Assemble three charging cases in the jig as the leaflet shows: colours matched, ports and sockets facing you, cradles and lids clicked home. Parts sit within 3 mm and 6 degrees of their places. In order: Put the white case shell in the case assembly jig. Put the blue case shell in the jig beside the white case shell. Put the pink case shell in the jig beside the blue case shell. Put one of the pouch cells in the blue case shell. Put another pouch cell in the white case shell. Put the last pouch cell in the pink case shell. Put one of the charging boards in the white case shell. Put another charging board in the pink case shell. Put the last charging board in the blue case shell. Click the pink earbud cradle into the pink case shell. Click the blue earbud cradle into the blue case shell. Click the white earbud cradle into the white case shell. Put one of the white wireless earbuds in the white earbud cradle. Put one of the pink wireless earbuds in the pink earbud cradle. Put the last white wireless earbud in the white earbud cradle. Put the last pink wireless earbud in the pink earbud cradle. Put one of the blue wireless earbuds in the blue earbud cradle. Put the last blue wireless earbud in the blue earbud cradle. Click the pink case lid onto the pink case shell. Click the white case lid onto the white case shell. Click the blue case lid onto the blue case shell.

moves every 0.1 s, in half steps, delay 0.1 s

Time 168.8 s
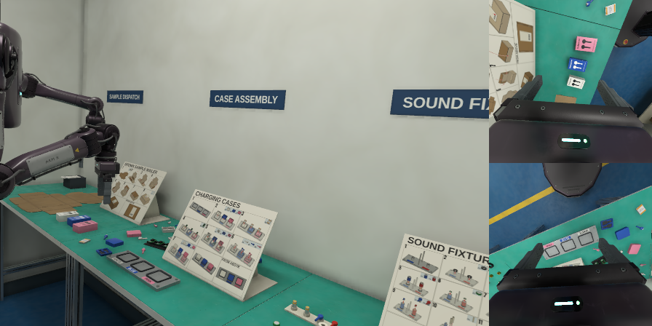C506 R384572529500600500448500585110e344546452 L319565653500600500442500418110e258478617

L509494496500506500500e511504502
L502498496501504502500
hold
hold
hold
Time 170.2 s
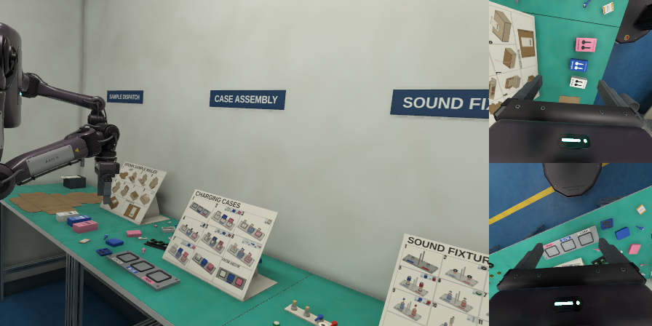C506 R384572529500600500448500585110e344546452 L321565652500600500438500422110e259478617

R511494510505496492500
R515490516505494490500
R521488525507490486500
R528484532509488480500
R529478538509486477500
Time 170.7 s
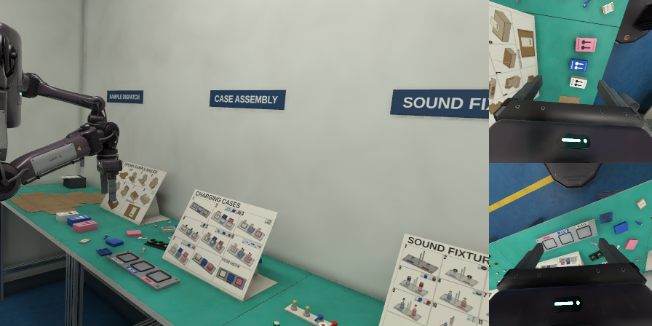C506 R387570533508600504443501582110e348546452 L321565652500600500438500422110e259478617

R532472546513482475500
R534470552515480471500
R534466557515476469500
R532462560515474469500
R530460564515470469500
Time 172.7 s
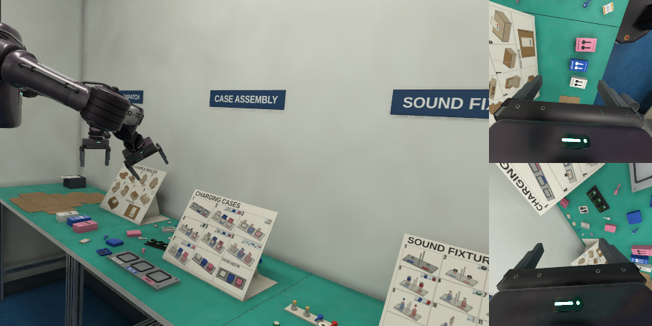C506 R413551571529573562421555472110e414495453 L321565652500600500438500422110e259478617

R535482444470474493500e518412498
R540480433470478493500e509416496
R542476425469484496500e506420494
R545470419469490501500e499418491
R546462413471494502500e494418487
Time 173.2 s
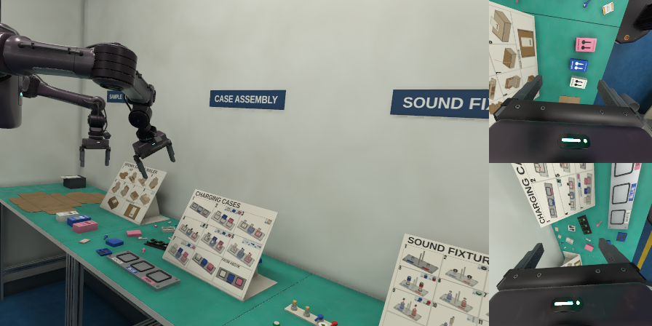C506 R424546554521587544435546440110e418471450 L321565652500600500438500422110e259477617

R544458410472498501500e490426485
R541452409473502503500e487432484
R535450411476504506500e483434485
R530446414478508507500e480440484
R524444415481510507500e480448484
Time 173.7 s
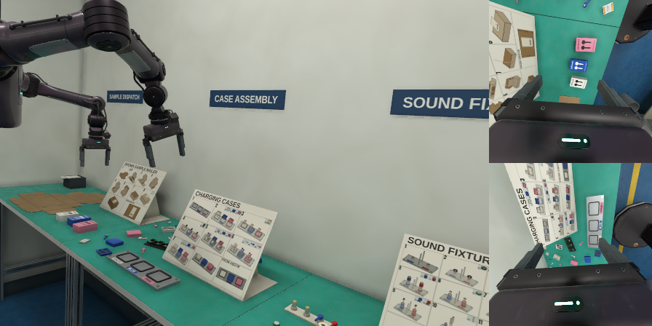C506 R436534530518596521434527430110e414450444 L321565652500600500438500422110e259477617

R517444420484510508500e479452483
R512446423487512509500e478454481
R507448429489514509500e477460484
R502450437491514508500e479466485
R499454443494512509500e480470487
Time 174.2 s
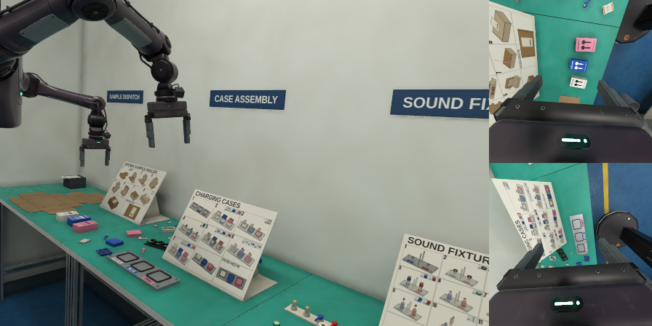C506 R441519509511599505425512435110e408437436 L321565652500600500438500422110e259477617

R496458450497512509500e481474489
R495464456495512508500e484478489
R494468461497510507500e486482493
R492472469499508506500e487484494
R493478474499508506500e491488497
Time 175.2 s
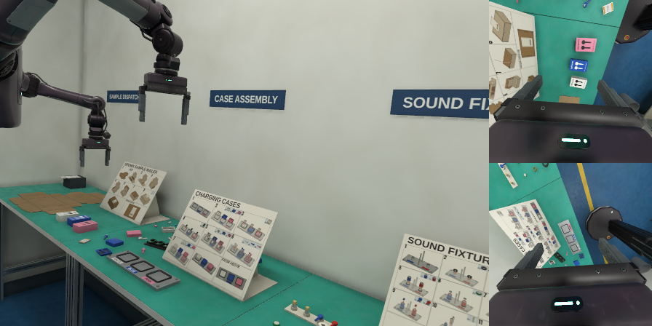C506 R439504492500600500415500448110e400428428 L321565652500600500438500422110e259477617

hold
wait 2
R496498493
hold
R498500494
hold
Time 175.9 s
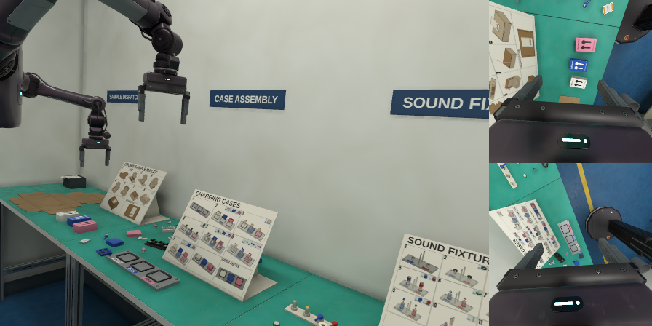C506 R439503491500600500415500448110e400428428 L321565652500600500438500422110e259477617

hold
L504506495
L511516495
L523532495
L534550494501500497500
L547570491
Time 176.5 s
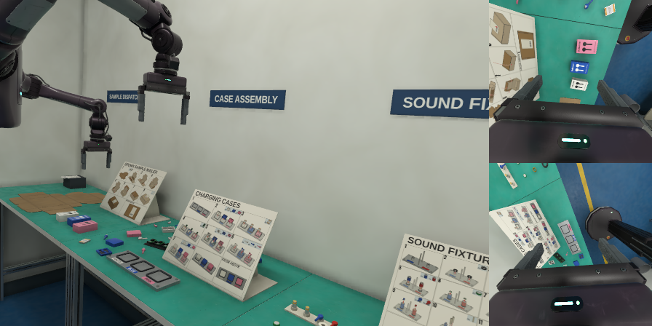C506 R439504491500600500415500448110e400428428 L324569652500600500438500422110e262479618

L557582489
L565588487
L570586486
L571574480
L569554477
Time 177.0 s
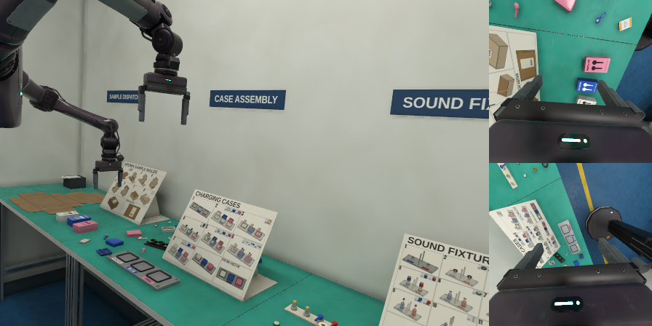C506 R439504492500600500415500448110e400428428 L341592650500600499438500422110e280492619

L560520475
L551486472
L542450468e527484504
L532422465500500500500
L522402464
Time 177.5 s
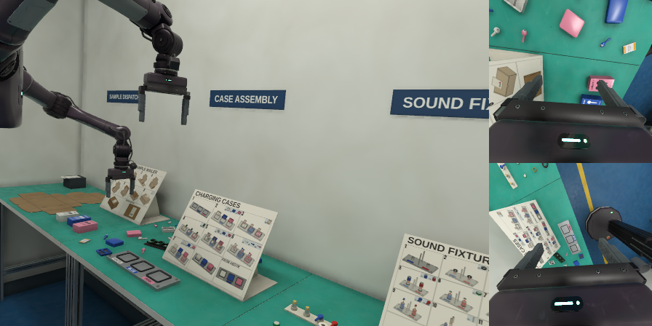C506 R439504491500600500415500448110e400428427 L357594643501600500438500422110e293496617

L518390465e501452513
L513386465e503432515
L508384464500502500500e501422513
L503384465500510500500e504422509
L503384465498516501500e508414502
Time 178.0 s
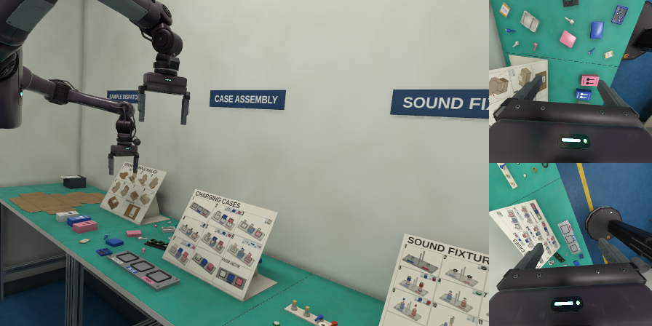C506 R439504491500600500415500448110e400428428 L362565633501600500437501422110e291480621

L502384466498520501500e508400497
L501386464498522501500e510396489
L501384464500524500500e510398482
L501384464501524502500e507402474
L499388462500522500500e508406468
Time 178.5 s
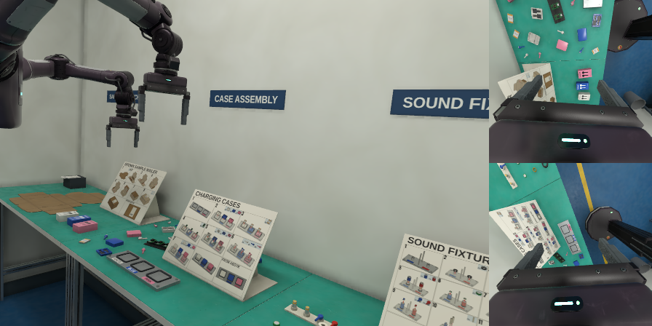C506 R439504491500600500415500448110e400428428 L363533624501600500423501436110e290453619

L499396465500518500500e505414463
L500412471500510500500e506428465
L499432477500504500500e507446470
L499454484e508464478
L499472491e510480486
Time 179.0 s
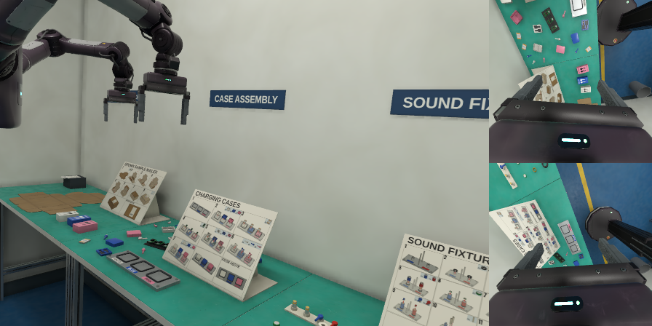C506 R439504491500600500415500448110e400428428 L364507615501600500415501447110e289432611

L498486497e509490492
hold
hold
hold
hold
hold
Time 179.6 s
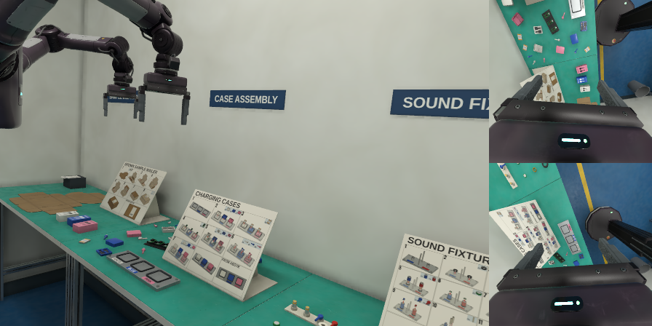C506 R439504491500600500415500448110e400428428 L364503615500600500415500447110e289429609

L497500499
hold
L497500499
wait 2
L496500498
R497504499 L496506498
R497516499e503516508 L497516499e509516499
R496530498e500532507 L499528498e511532498
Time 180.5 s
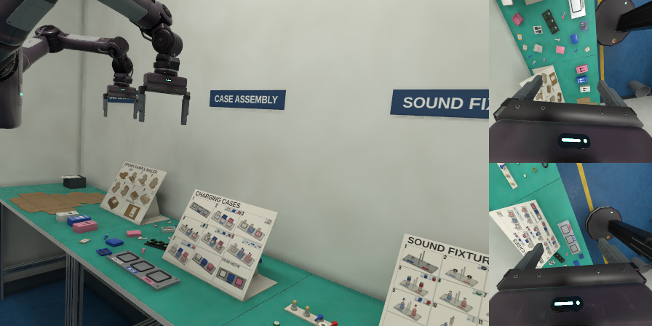C506 R439504491500600500415500448110e400428428 L363504615500600500415500447110e289430609

R498540497e502540506 L499540498e509542499
R499546498e504544507 L499548498e508544502
R497550499e506546506 L496550498e508544502
R497544499e504542507 L496542498e507542500
R498538497e502540506 L496538498e507540500
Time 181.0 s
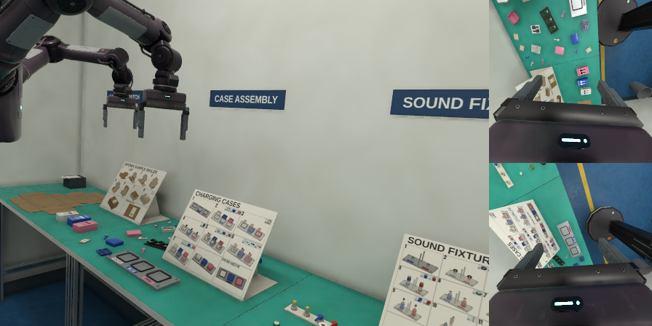C506 R439516491500600500415500448110e400439428 L364516615500600500415500447110e289441609

R498536497e502540506 L496538498e509540499
R496538498e503540508 L496538498e509540499
R497538499e503540508 L499538498e509540499
R497538499e503540508 L499538498e509540499
R499540498e503540508 L497540499e509540499
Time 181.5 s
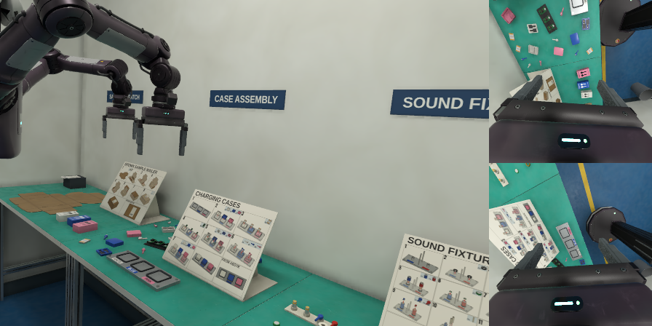C506 R439527491500600500415500448110e400451428 L364527615500600500415500447110e289452609

R499538498e502538506 L497538499e508538497
R497538499e502540506 L496538498e508538497
R496538498e502540506 L498538497e507540500
R496538498e502540506 L498536497e509540499
R499530498e500538507 L497530499e508536497
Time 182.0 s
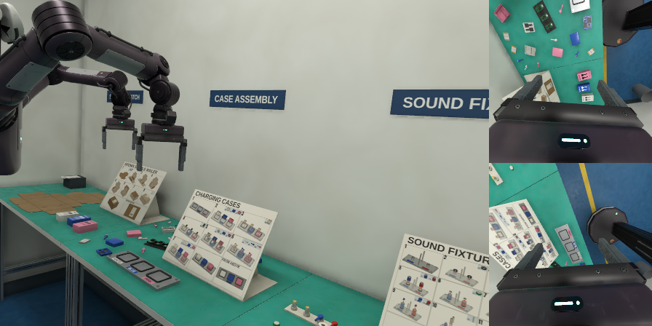C506 R439539491500600500415500448110e400462428 L364539615500600500415500447110e289463609

R499518498e500526507 L497518499e507526496
hold
hold
hold
hold
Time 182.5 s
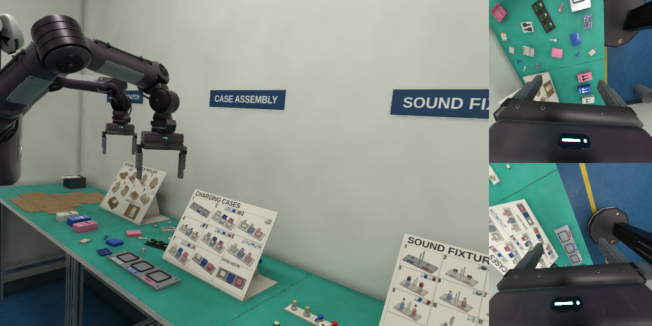C506 R439543491500600500415500448110e400467428 L364543615500600500415500447110e289469609

hold
hold
B504498502
B510494506
B517490511
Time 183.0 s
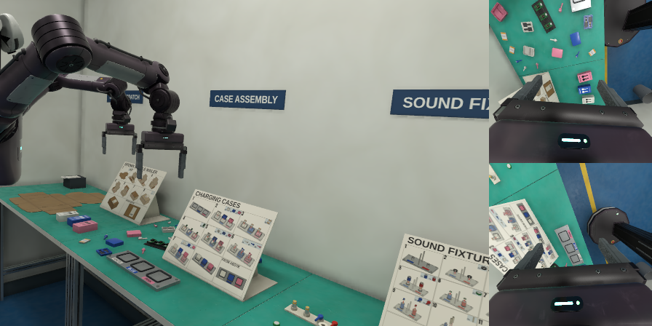C506 R440543492500600500415500447110e400467428 L364543615501600500415501447110e289469609

B524486514
B530483517
B535480520
B539478523
B543476525
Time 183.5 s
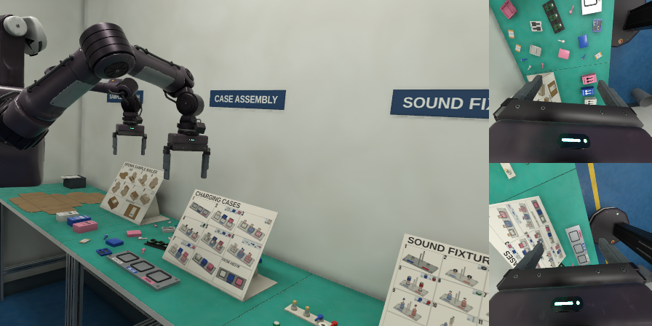C506 R458544502500600500419500442110e420467435 L374543620500600500419500441110e299469609

B545475527
B547474528
B548473528
B547473527
B546474527
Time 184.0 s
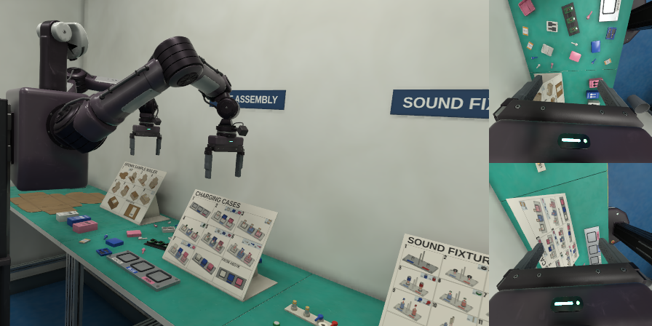C506 R486543521500600500425500433110e455467450 L390543629500600500426500433110e316469610

B544476526
B540478524
B536480521
B531482518
B526485515
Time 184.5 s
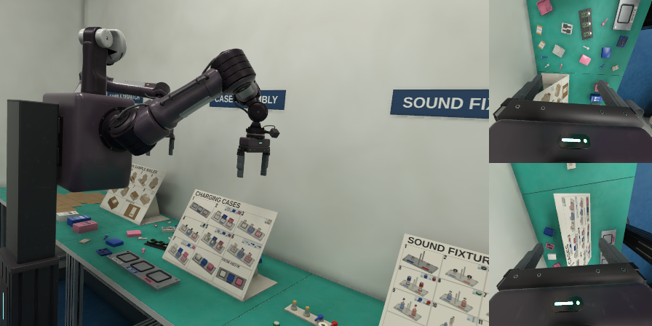C506 R508544540500600500432500427110e485467467 L402543639500600500432500426110e330469613

B519488512
B513492508
B506496504
hold
hold
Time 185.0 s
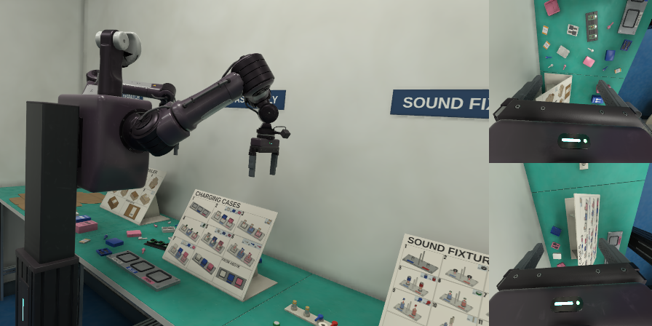C506 R516544547500600500434500425110e497467474 L407543642500600500435500424110e336469615

hold
hold
hold
hold
hold
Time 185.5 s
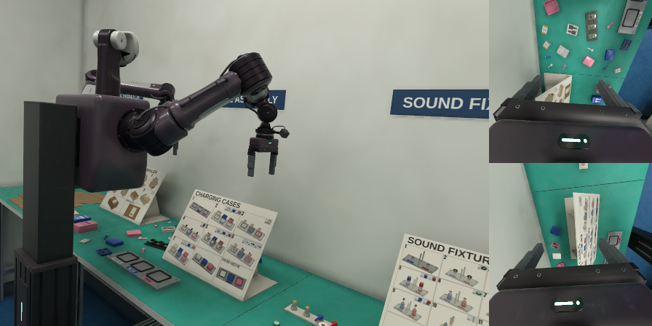C506 R515543547500600500434500425110e496467475 L406543642500600500435500424110e337469614

hold
hold
hold
E490500
E465498
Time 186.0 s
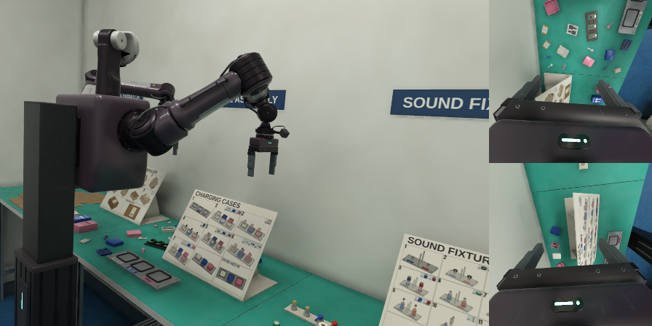C506 R515543547500600500434500425110e497467475 L406543642500600500435500424110e337469615

E435497
E414496
E414496
E436497
hold
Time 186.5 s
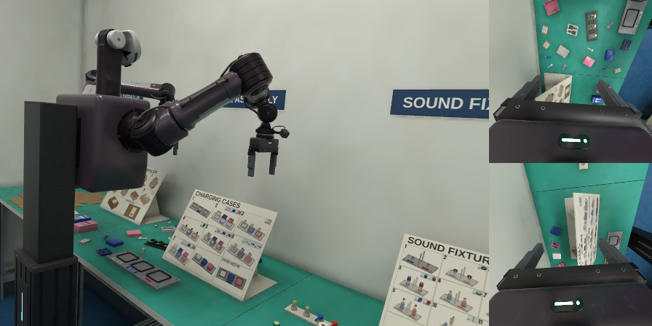C506 R515543547500600500434500425110e497467475 L406543642500600500435500424110e337469615

hold
hold
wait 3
R497498500500500500464 L499500498500500500460
R491496505500496500500 L507500505500504500460
R482494513500490500500e490484519 L515502514500510500460e530488498
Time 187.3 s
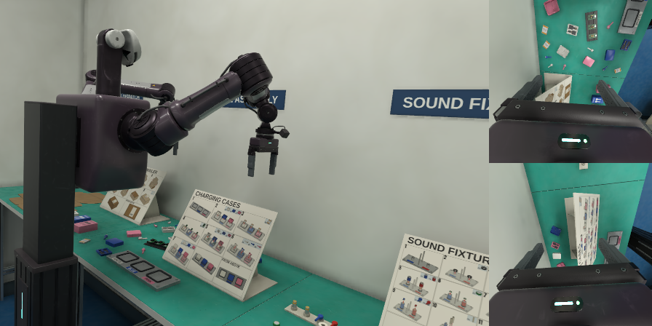C506 R515543547500600500434500425110e497467475 L406543642500600500435500424110e337469615

R471494528500478500500e482474531 L519514518500518500500
R462496541500468500500e483478541 L520530520500526500500
R467518547500458500500e494494548 L515558517500540500460
R479544545501450502500 L508584512500558500473
R492568539501436502500 L507602508500574500500
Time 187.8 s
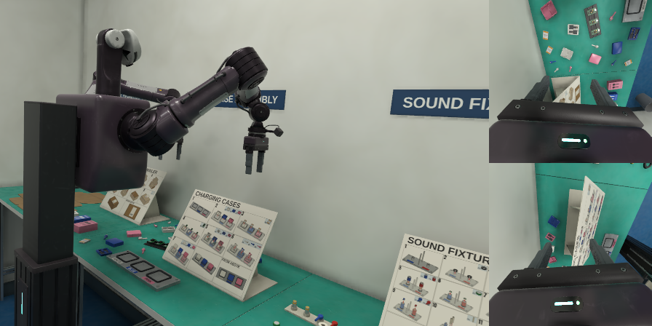C506 R508544556500600500455500411074e493463483 L411551647500600500420500441074e344469616

R503584534500424500500 L508608503502586499500e516560534
R509588529500418500500e525550547 L506606500500590497500e512576538
R510586526503414500500e533566540 L501604502499590498500e512574532
R511586522503412500500e530568537 L503602503502592499500e515576526
R513582521502412499500e523566538 L501602502502592499500e517578522
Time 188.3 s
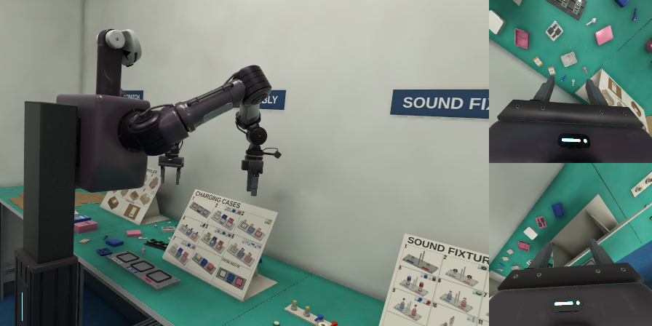C506 R508567566500600499526499403074e499474495 L413581649500600499402500517062e348485624

R513582521500414500500e517564541 L503608500500590500500e523576517
R511584522500414500500e510562542 L501612502500588500500e529570512
R511588522503412500500e507566542 L503602500500574497500
R511590522503412500500e503568543 L502586499500556497500e530546503
R513594523502414499500e497574548 L499564498502538499500e521542500
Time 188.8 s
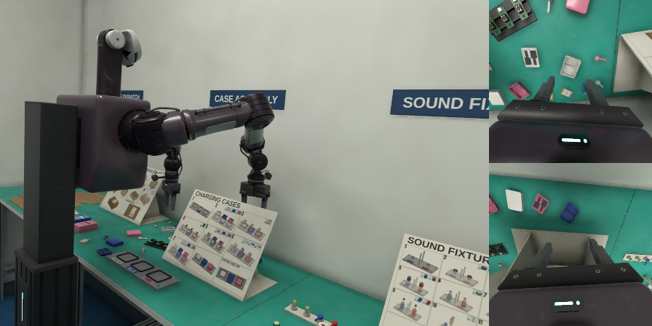C506 R512591573500600499590500456074e503491505 L414611650500600499446500584062e353504628

R513598521500418500500e488570550 L500544497502522499500e520536501
R510590518500430500500e487566546 L499524498500510500500
R509574516502448499500e485556540 L499512498
R505558509503466500500e488548529
R503538503503478500500e492542518
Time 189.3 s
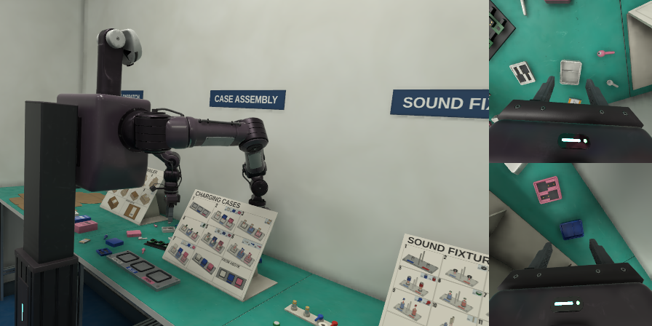C506 R516617579500600499597500523074e501509516 L414623650500600500464500593062e356511628

R503520500e495528512
R500512497500498500500
hold
hold
hold
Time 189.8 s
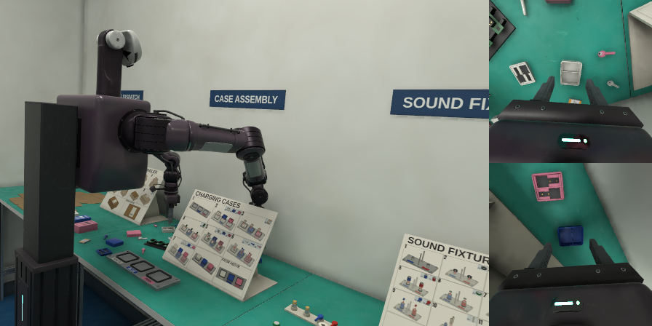C506 R516623580500600500594500533074e500514517 L414623650500600500464500593062e356511628

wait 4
R499498498
hold
hold
hold
R497512497 L499512498
R497524497 L499526498
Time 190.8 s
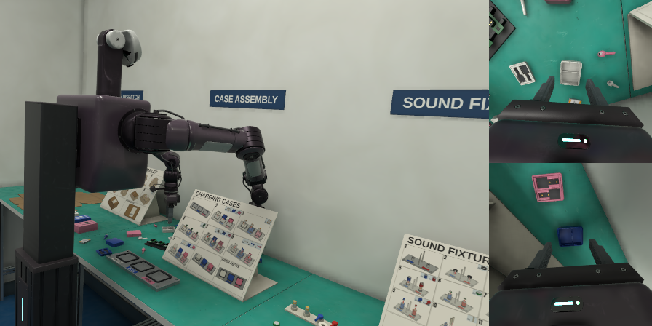C506 R516623580500600500594500533074e500514518 L414623650500600500464500593062e356511628

R500534497500502500500 L499534498
R500536497 L502536499
R497532497 L499534498
R497526497 L499528498
R499520496 L497518497
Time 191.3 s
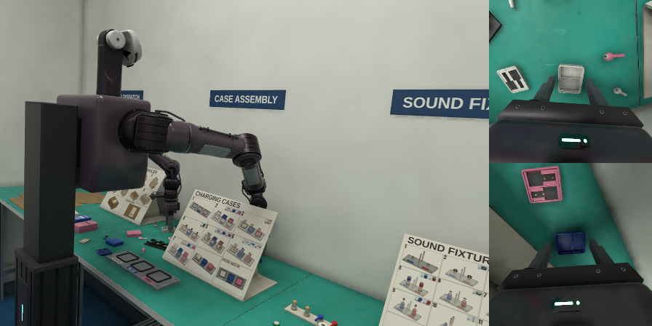C506 R516633580500600500595500532074e498520520 L414633650500600500464500593062e359516628

R499512496 L499510496
L500504497
hold
hold
R499498498500500500485 L499498498502500499486
hold
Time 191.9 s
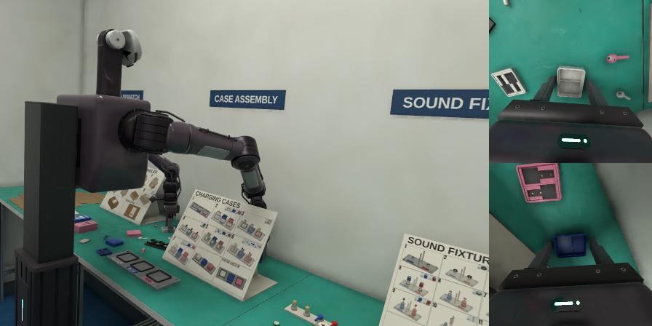C506 R516635580500600500595500532074e497522521 L414636650500600500464500593062e360518627

L499498498500500500500
hold
L499498496
hold
L500498497500500500497
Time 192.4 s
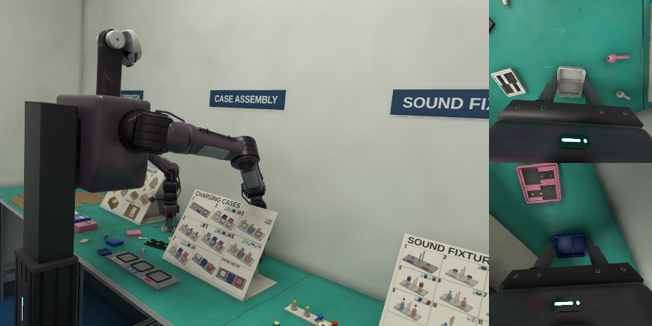C506 R516635580500600500595500532061e497522521 L414636650500600500464500593050e360518628

L499498498
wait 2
R499490496 L499486498
R499478496502500499500 L499472496
R499458496 L499450490500494500500
R500442497 L496434480500488500500
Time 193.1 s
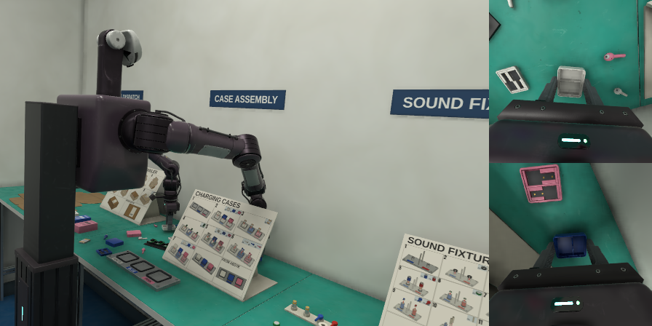C506 R516632580500600500595500532061e498521520 L414632650500600500463500593050e359517628

R497440497 L492434454500474500500
R497448497 L482444425500458500500
R499466496 L478462399500442500500
R500482497 L476482382498428501500e473504500
R500482497 L475492375498420501500e486508499
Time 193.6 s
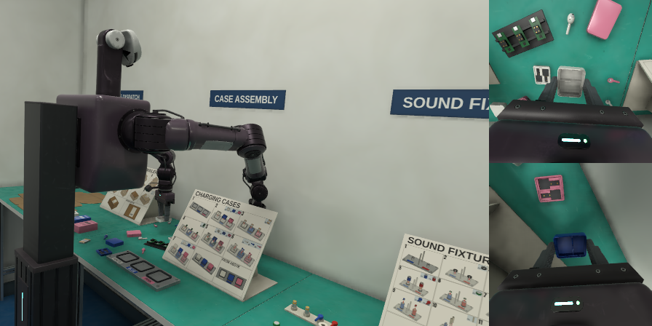C506 R516619580500600500595500532061e501512516 L410618631500600500430500572050e347511628

R500478500 L477496374500414500500
R500490497 L475498375500410500500
R497504497 L475498375498408501500
R497514497 L475496378498410501500
R499516498 L477494379500414500500e543524500
